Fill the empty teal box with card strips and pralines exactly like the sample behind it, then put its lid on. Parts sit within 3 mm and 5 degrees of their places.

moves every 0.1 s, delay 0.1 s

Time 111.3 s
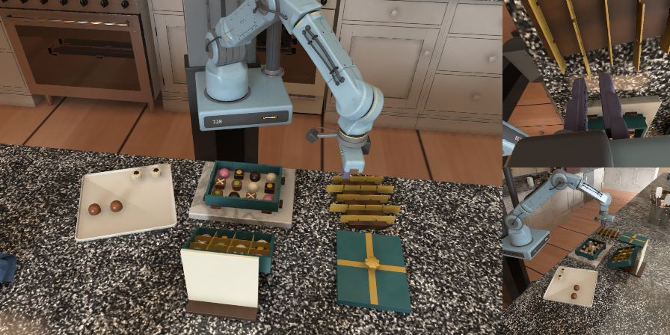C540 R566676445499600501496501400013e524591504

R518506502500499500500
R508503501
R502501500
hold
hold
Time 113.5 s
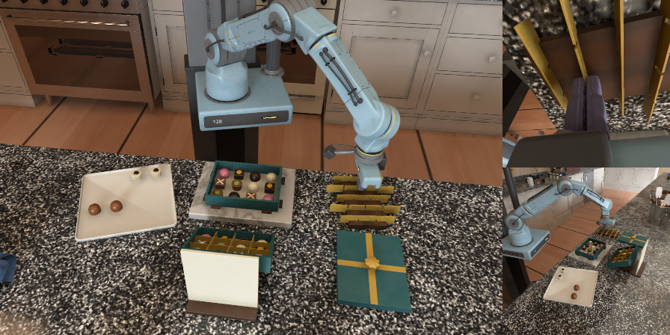C540 R573688444499600501497501400001e529599501

R500496500
R500493500
R500491500
R500486500
R497481500
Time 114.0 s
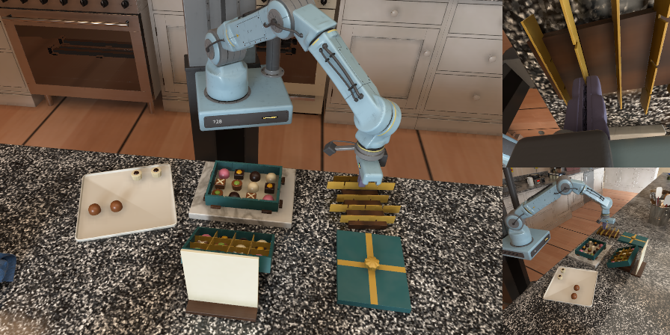C540 R573685444499600501497501400001e528598501

R485474499500501500500
R470470497500502500500
R459477496500502500500
R454486496500502500500
R452495496500502500500
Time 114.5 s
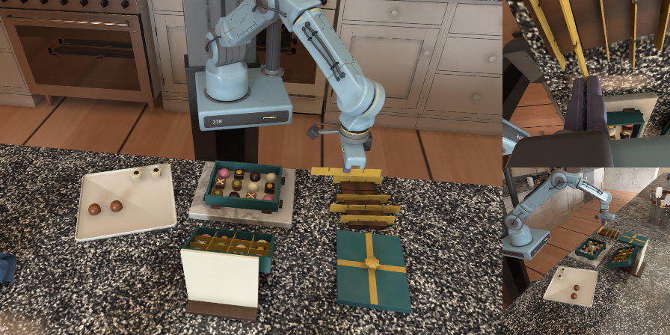C540 R557672443500600500494500400001e517586505

R449498495500502500500
R449500496500502500500
R449500496500502501500
R450500496500502501500
R451500495
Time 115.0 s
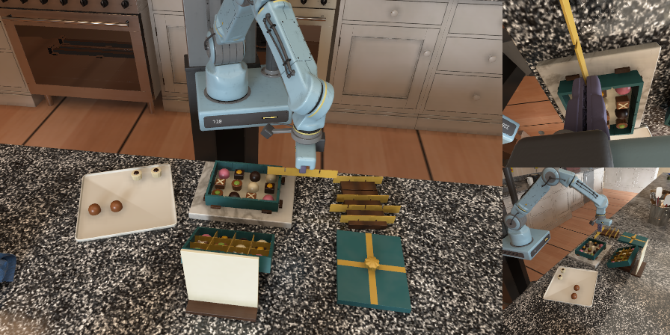C540 R532671441499600500490500400001e505580506

R450500495501502500500
R451500496500502500500
R454503496500502500500
R458505496500502500500
R470507497
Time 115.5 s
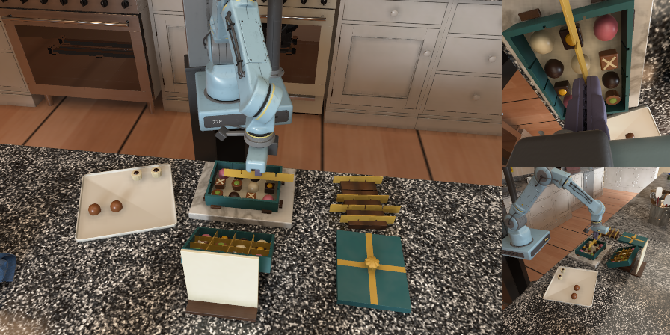C540 R506672439500600501487501401001e491577506

R483507498
R493504499e501501499
hold
hold
R500503500
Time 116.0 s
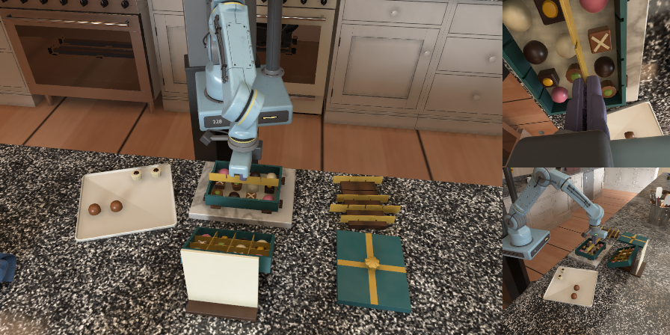C540 R499674439500600501486500401001e488578505

R501506500
R501506500
R500504500
R500503500
R500503500
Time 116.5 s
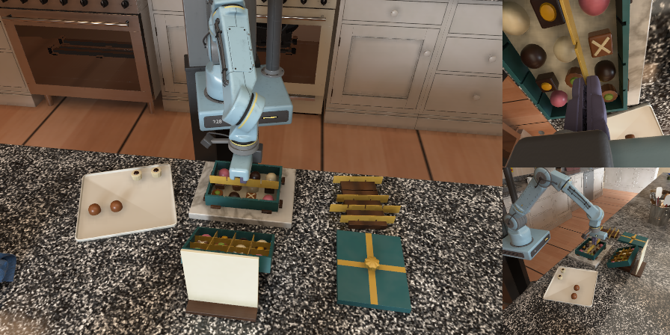C540 R499677439500600501486500401001e488579504

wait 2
R500501501
R500500502
R500500500
R500500498
R500500499
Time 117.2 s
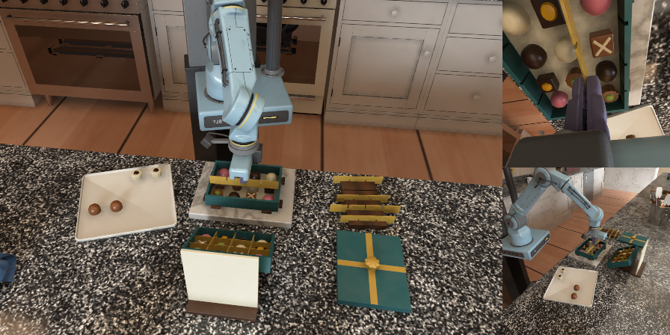C540 R499677439500600501486500401001e488579504

R500500501
R500501501
R500501500
R500501499
hold
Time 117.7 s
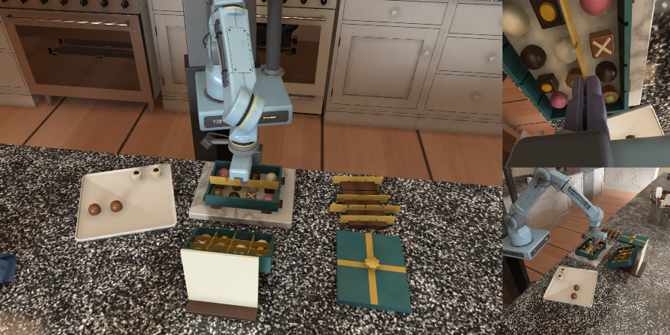C540 R499677439500600501486501401001e488579504

hold
R500505500
R500509500
R500512500
R500512500
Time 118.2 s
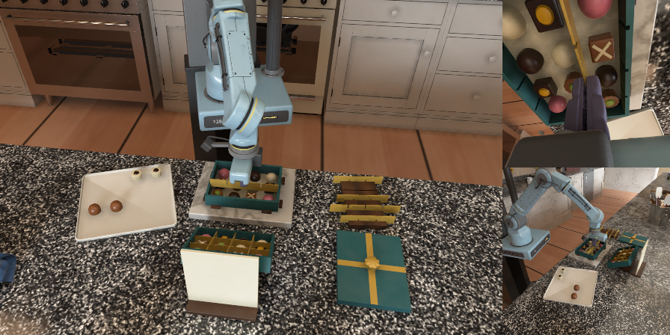C540 R499680439500600501486500401001e488580503

R500509500
R500505500500500500510
R500502500500500500507
hold
hold
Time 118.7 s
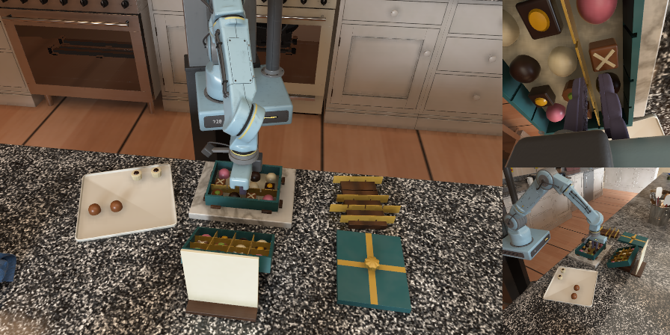C540 R499683439499600501486501401013e488582501

hold
hold
R500498501
R500496502
R500492501
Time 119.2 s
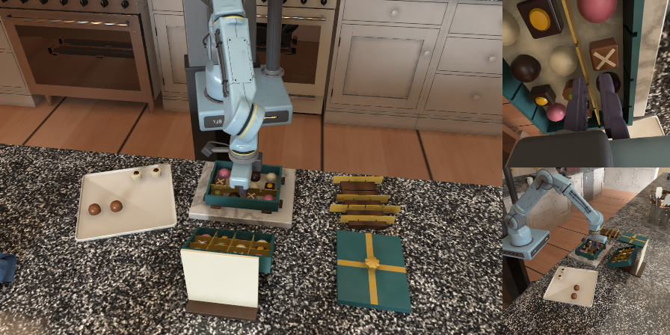C540 R499683439500600501486501401013e488581502

R504490500
R522488497
R543488494500498500500
R554492493
R555497492500498500500
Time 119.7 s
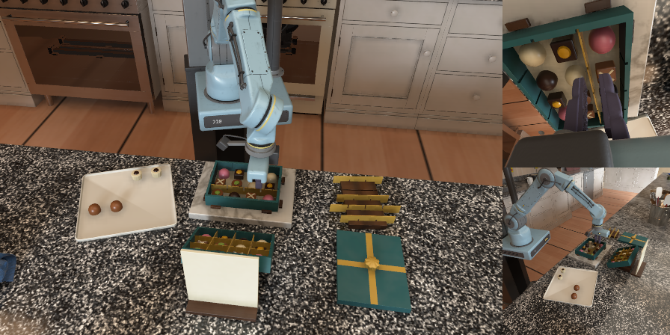C540 R515677437499600501488501401013e496582502

R555499492500498500500
R556500492500498500500
R557500492500498500500
R556500492500498500500
R555500492500498500500
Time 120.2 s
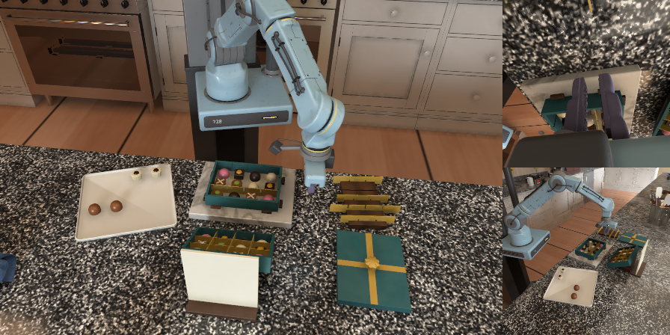C540 R542676432499600501492501400013e509589499

R554501492500498500500
R552506493500498499500
R547511494500497499500
R534513495
R518512497
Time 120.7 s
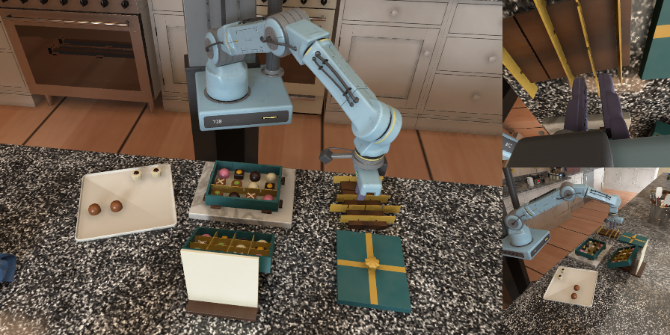C540 R570680428500600501496501400013e526607495

R507507499
hold
R500501500
hold
hold
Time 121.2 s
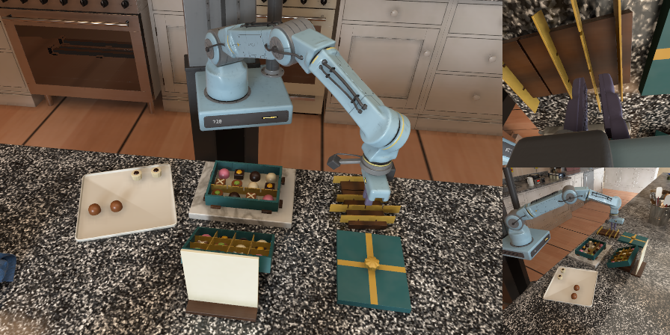C540 R573682428500600501496501400013e530612494

hold
R500506499
R500512499
R500514499
R500511499
R500507499
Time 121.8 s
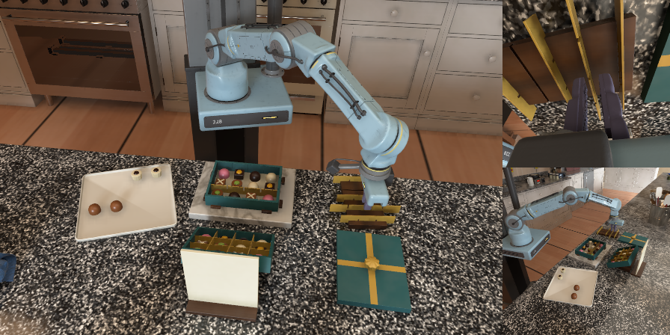C540 R573687427500600501496501400013e530615493

R500503498
hold
hold
R500500500500500500487
hold
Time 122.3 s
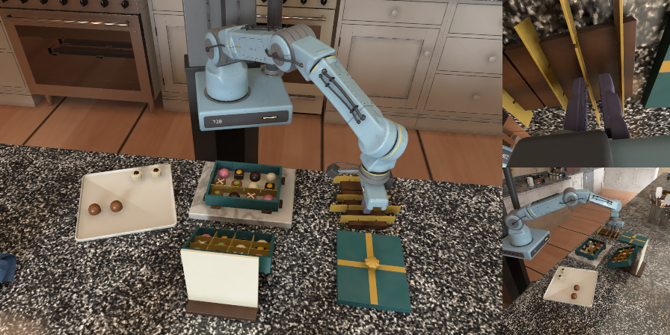C540 R573688427500600501496501400013e530616492

hold
hold
hold
hold
R500498500
R500496500
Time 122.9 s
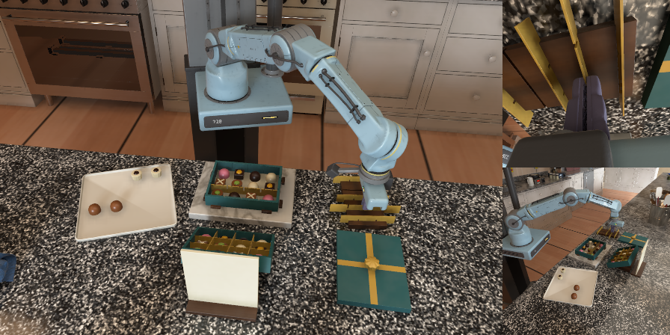C540 R573688427500600501496501400001e530616492

R500494500
R500492500
R500486500
R497480501
R485473504
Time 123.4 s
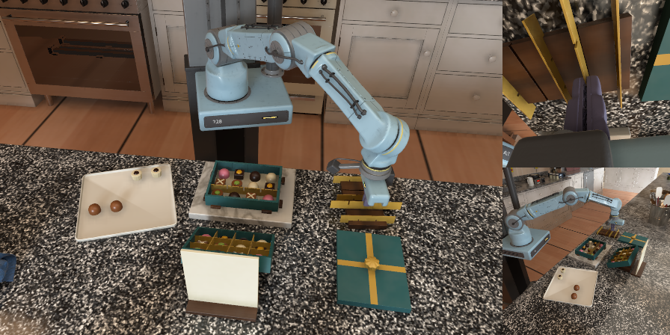C540 R573684427500600501496501400001e530614493

R471470508500501500500
R460476512500502500500
R455487514500502500500
R453495514500502500500
R451498514500502501500
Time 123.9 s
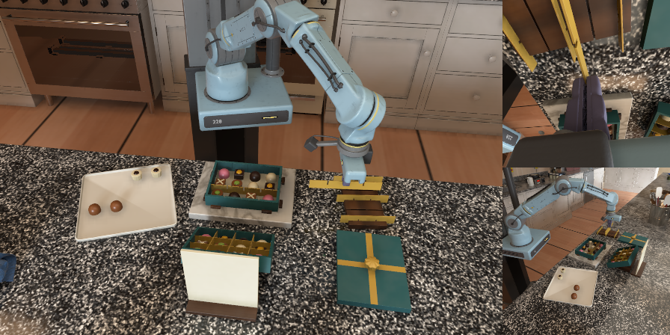C540 R554672432500600500494500400001e515591500

R452499514500502501500
R451500514500502500500
R451500514501502500500
R452500514501502500500
R452500514500502500500
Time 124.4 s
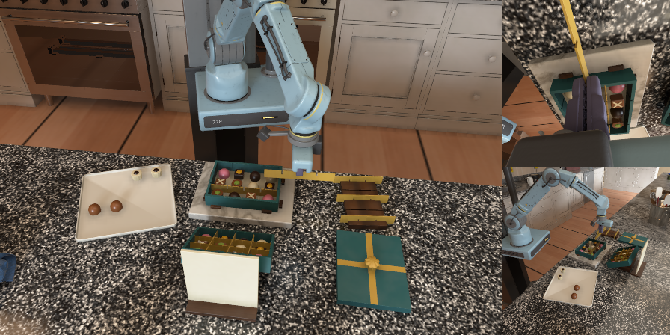C540 R527671441500600501490501401001e500578506

R451500514
R454502513500501500500
R459506512500502500500
R471507509
R483506505
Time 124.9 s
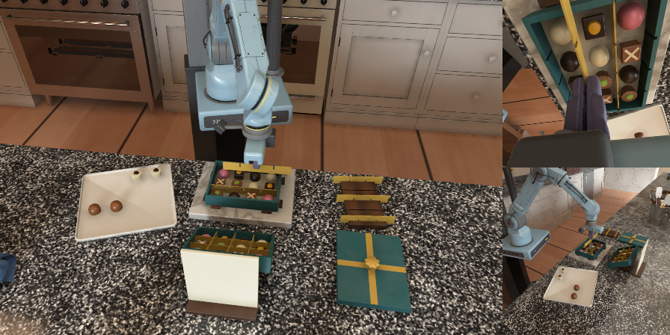C540 R503673448500600500486500401001e488572511

R493503502
hold
R500500500
hold
R500501500
R500504500
